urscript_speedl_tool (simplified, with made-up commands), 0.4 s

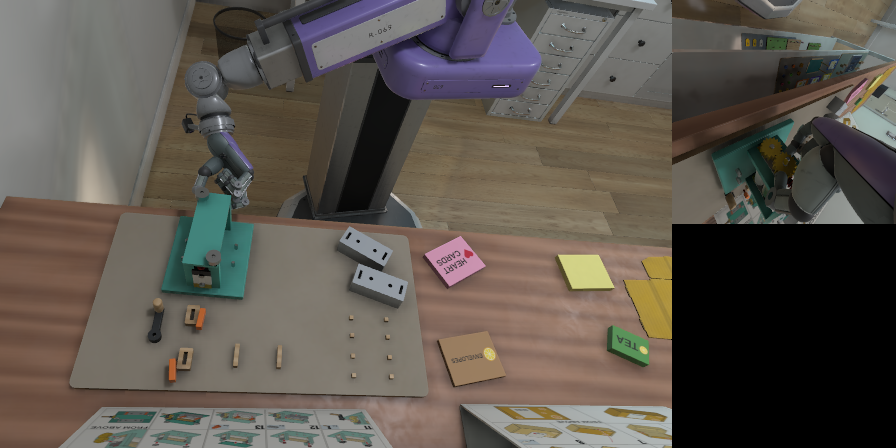R -101 693 503, -25 27 -93, 86 50 -9, 6, tips 18 28 104, 18 67 105, 7 32 69, -8 29 64, -17 31 56. Base. Camera 766, 14 81 58, 98 -18 0

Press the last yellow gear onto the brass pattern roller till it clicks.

speedl(in_tool([-0.005, 0.000, 0.010, 0.00, 0.00, 0.00]), a=5)
rq_move(255)
set_thumb([0.000, 0.000, 0.000])
set_index([0.000, -0.003, -0.001])
set_middle([0.000, 0.000, 0.000])
set_ring([0.000, 0.000, 0.000])
set_little([0.000, 0.000, 0.000])
set_base([0.000, 0.000, 0.000])
